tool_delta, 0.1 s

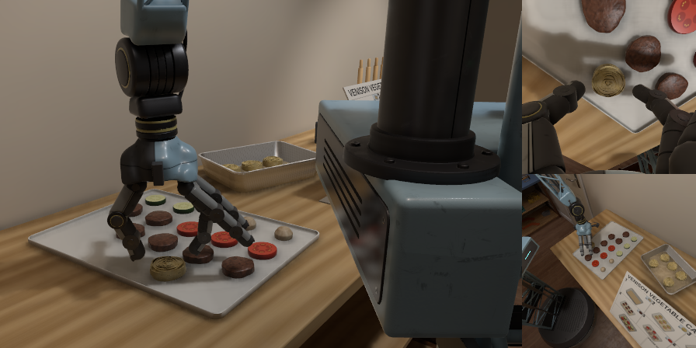R -144 343 695, 3 100 0, 99 -3 16, 67, tips 0 -46 176, 30 124 157, 0 44 178, -30 124 157. Camera 398, 1 31 95, 100 -2 0

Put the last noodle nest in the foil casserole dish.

R500498520500500500485t500509500i500499501m500491500r500500500
